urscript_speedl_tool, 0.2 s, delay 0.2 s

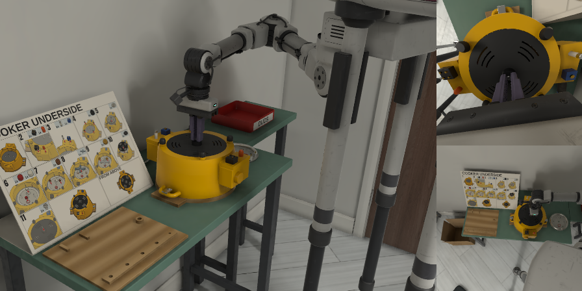R -41 534 1265, 0 100 0, -88 0 48, 9. Base. Camera 1447, 2 41 91, 100 -4 0

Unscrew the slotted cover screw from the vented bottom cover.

speedl(in_tool([0.000, 0.000, 0.000, 0.00, -0.01, -2.20]), a=5)
rq_move(254)
set_base([0.000, 0.000, 0.00])
